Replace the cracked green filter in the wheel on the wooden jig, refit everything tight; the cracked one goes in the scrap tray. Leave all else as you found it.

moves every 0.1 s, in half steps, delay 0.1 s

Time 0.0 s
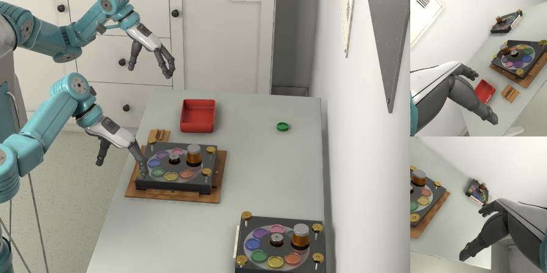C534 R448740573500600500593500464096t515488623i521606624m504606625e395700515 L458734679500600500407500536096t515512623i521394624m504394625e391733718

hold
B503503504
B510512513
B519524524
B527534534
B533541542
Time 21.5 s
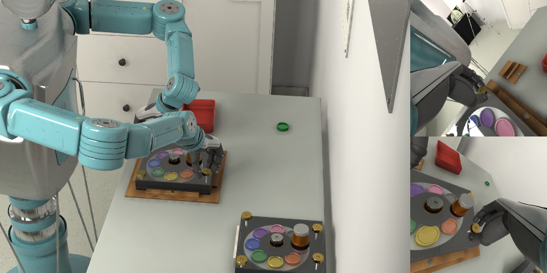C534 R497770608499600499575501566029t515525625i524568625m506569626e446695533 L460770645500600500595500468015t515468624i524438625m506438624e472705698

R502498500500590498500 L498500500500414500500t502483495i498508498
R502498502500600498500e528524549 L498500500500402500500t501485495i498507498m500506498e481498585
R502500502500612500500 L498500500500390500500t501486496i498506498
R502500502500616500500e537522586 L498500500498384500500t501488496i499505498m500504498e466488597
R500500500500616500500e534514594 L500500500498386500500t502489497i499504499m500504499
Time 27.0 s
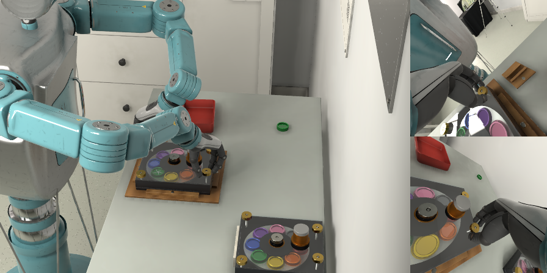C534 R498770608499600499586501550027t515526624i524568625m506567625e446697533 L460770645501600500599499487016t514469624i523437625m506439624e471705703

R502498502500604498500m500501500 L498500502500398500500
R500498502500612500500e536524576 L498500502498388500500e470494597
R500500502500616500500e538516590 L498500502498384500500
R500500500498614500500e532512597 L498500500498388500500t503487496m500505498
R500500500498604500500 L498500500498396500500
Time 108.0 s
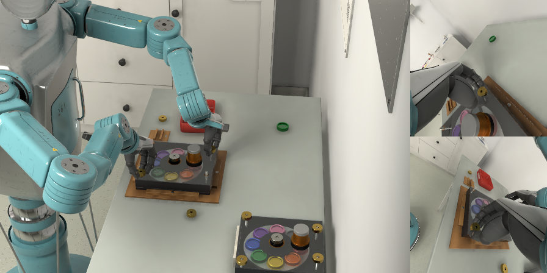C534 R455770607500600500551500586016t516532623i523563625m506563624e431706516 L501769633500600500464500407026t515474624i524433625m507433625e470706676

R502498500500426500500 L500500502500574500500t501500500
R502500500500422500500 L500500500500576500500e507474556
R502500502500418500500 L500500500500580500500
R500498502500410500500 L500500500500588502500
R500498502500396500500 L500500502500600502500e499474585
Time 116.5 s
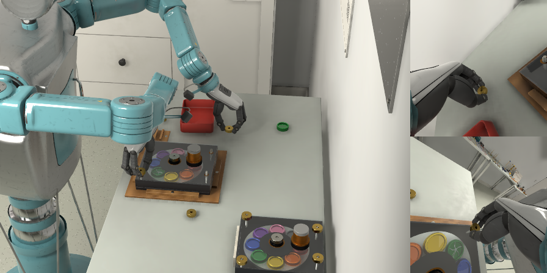C534 R455768607500600500432499427015t515531624i524561625m506562624e457701563 L514774665500600501401500512016t514468624i524437625m506439626e463697730

R499484496502508500500 Lt501492498m500504498
R503484490500520500500
R507486479500540500500 Li500504499
R510490468500558500500e487494445 Lt500493498m500503499
R513496458500568500500e482498434
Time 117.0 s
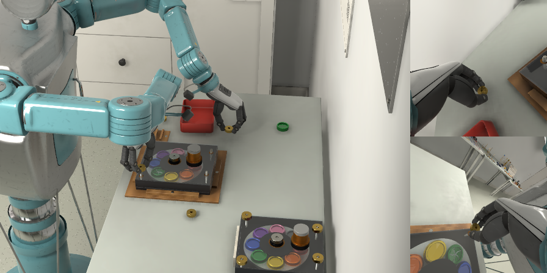C534 R456765606500600500425500434016t515531624i524561625m506562624e457699559 L514774665500600501401500512016t515469624i524437626m506439625e463697730

R518502449500572500500e477502426 Lt500494499i499503499
R519512445500572500500e470510421 Lm500503499
R519520445500572500500e466514424 Lt501494499
R518528447500572500500e463516430 Lt501495498m500502499
R516536452500570500500e459518435 Lt500496499i500502499
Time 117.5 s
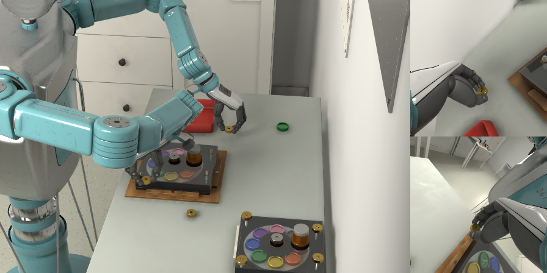C534 R460766593500600500400500496016t515531624i524561625m506562624e450700540 L514774665500600501401500512017t515469624i524437625m507439626e463697730

R513538460500570500500e458520441
R509540473500572500500e459520447 Lt500494498i499503499
R506534481500564500500e462516454 L500508500t501490498i499504499m500504499
R503528490500550500500e469512466 L500520500
R501524494502532500500 L500530500t501489497i499506498m500505498
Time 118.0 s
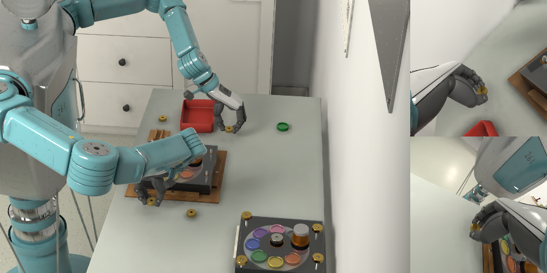C534 R463776583500600500417500556016t515531624i524561625m506562624e440705525 L514774665500600501401500512016t515469624i524437625m507439626e463697730

R500522498 L500528500t501490497
R500518500 L500522500t501493498i499504499m499504498
R500512502 L500514500m499503499
Rt501506498i499497499m500498499 L500508500t500496499i500502500m500501500e501498496
R500502500t500499500i500499500m500499500 L500504500500498500500t500499500i500501500m501500500
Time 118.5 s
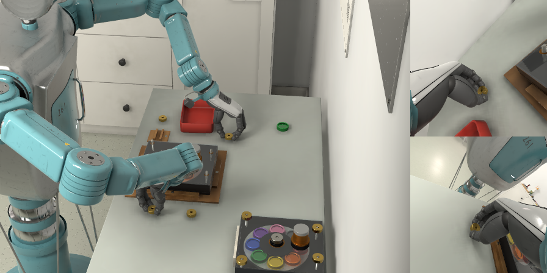C534 R464780583500600501426499568016t515531624i524561625m506562624e438708523 L514780665500600501401500512016t515469624i524437625m506439625e464701729

Ri500501500m500501500 Lt500501500i500499500m501499500
Rt500499500i500502500m500502500 L500500500500500500500t500501500m500498500
Rt500498500i500503500m500503500 L498500500500502500500t500502500i500498500m500498500
Rt500497500i500503500m500503500 Lt500503500i500497500m500497500
Rt500493500i500507500m500506500 Lt500508500i500493500m500491500
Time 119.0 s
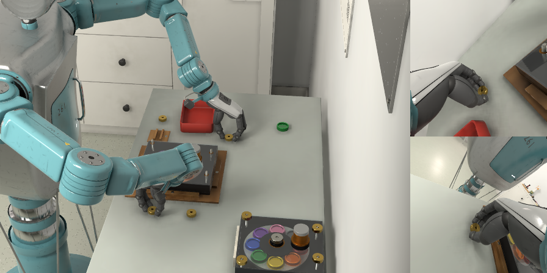C534 R464781583500600501426499567020t514529624i524564625m506565625e438708523 L514781665500600501401500512020t515470624i524435625m507437626e464700728

Rt501495500m500504500 Li500495500m500492500
Lt500504500i500498500m500495500
R500498500m501501501 L502498500m500499500
R500486500 L502488500
R502476500500504500500t500497500i500503500m500503500 L498474498498500500500t500502500i500498500m500498500
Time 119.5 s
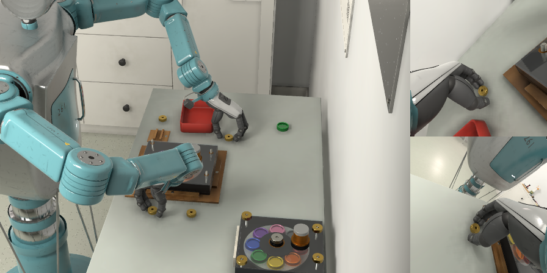C534 R464781583500600501426499567032t515523624i524570625m506570625e438708523 L514781665500600501401500512034t515477624i524429625m507429626e464700728

R502476500502516500500t500492500i500508500m500508500 L481464494492498501500t500507500i500492500m500493500
R500482500504534499500t500486500i500513500m500514500 L462464487484496500500t500513500i500487500m500487500
R500482500508556499500t500484500i500515500m500516500 L434470476472494502500t501516500i500484500m500484500
R502480502512572500500e441492449 L409476469464492503500e472512546
R504476503514578502500e435488450 L395490465460492503500e471526542
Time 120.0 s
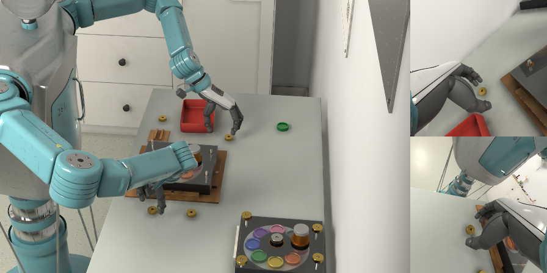C534 R464775583501600503444498583059t515510624i524584626m507584625e432706517 L507773661500599489400501510058t515489625i524416626m507416626e460699734

R507474507517580504500e436488456 L398504462460492505500e472540534
R511472511517580506500 L420518470468492504500t500501500e478548521
R514472514515578508500 L443526481476494503500e483542512
R518476516515574508500 L470520490e491526507
R521482520515570508500 Le496510502
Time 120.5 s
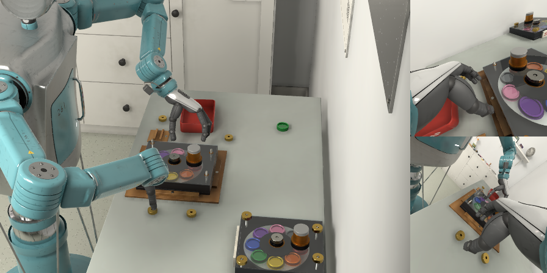C534 R466769586503599515512485598070t515504624i524589625m506589625e417703507 L484774652500592460400500502070t515496624i524411625m507410626e454708741

R521488520513562510500 L500502500
R519494520513554510500e500498500
R517500520511550511500e496530499
R516508518512554513500e490562499
R518514516514562514500e488578503
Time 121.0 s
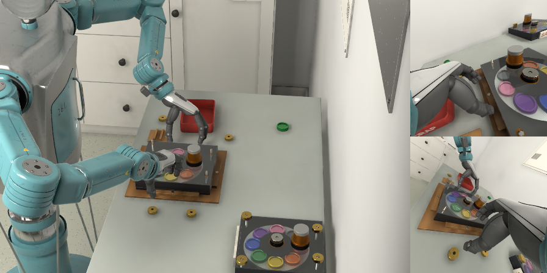C534 R471766591505597524562478576070t515504624i524589625m506589625e415702506 L483775652499591459400500502070t515496625i524411625m507410626e454710742

R518520514516570516500 L500500500498500500500
R518524512518576518500
R513526508519578520500 L500500500
R509524505521576524500
R504522501519572524500
